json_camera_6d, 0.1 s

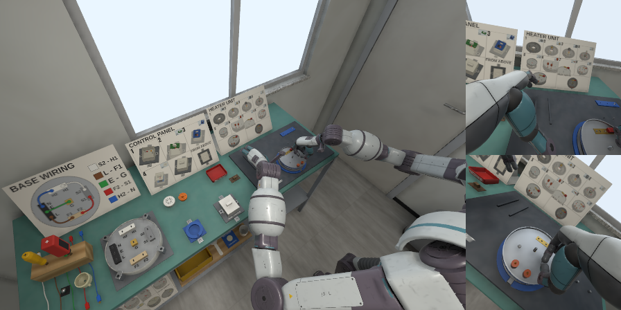R 394 5 1273, -1 68 73, -72 -52 47, 0, tips 24 45 134, 27 67 136, 9 55 86. L 157 19 1156, 38 11 92, 77 52 -38, 119, tips 21 42 132, 30 -157 133, 6 -157 134. Base. Camera 1034, 3 -63 -78
{"right": {"position": [0.394, 0.005, 1.273], "rotation": [-0.698, 0.515, -0.497, -0.716, -0.515, 0.471], "gripper": 0.000, "thumb": [0.024, 0.045, 0.134], "index": [0.027, 0.067, 0.136], "middle": [0.009, 0.055, 0.086]}, "left": {"position": [0.157, 0.019, 1.156], "rotation": [0.516, -0.849, -0.115, 0.766, 0.517, -0.382], "gripper": 0.119, "thumb": [0.021, 0.042, 0.132], "index": [0.030, -0.157, 0.133], "middle": [0.006, -0.157, 0.134]}, "base": [0.000, 0.000, 0.000]}

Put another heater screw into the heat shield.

{"right": {"position": [0.394, 0.006, 1.275], "rotation": [-0.698, 0.515, -0.498, -0.716, -0.516, 0.470], "gripper": 0.000, "thumb": [0.025, 0.047, 0.132], "index": [0.028, 0.065, 0.135], "middle": [0.009, 0.055, 0.086]}, "left": {"position": [0.156, 0.019, 1.156], "rotation": [0.515, -0.849, -0.114, 0.766, 0.516, -0.383], "gripper": 0.119, "thumb": [0.022, 0.042, 0.132], "index": [0.030, -0.157, 0.133], "middle": [0.006, -0.157, 0.134]}, "base": [0.000, 0.000, 0.000]}
